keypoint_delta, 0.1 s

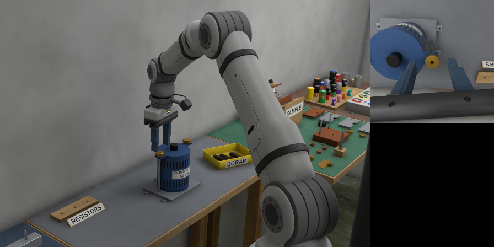R -48 630 1417, 0 100 0, -52 0 -85, 49. Camera 1603, 1 37 93, 100 -4 0

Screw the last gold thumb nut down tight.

R519464484511501519489501482
